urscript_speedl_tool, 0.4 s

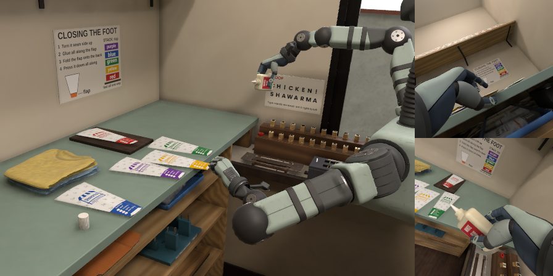R 219 297 1392, -26 91 -32, -77 1 63, 23, tips 13 18 105, 18 54 106, 3 53 106, -11 52 102. L 50 523 1130, -46 36 81, 42 89 -16, 15, tips 13 -20 105, 13 -59 106, 5 -36 63, -8 -34 56. Base. Camera 1331, 2 35 94, 100 -4 0

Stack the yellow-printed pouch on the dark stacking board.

speedl(in_tool([0.000, 0.000, 0.000, 0.00, 0.00, 0.00]), a=5) # right
rq_move(229) # right
set_thumb([0.000, 0.000, 0.000]) # right
set_index([0.000, 0.000, 0.000]) # right
set_middle([0.000, 0.000, 0.000]) # right
set_ring([0.000, 0.000, 0.000]) # right
speedl(in_tool([-0.045, -0.018, 0.056, 0.24, -0.01, 0.19]), a=5) # left
rq_move(207) # left
set_thumb([0.000, 0.000, 0.000]) # left
set_index([0.000, 0.000, 0.000]) # left
set_middle([0.000, 0.000, 0.000]) # left
set_ring([0.000, 0.000, 0.000]) # left
set_base([0.000, 0.000, 0.000])
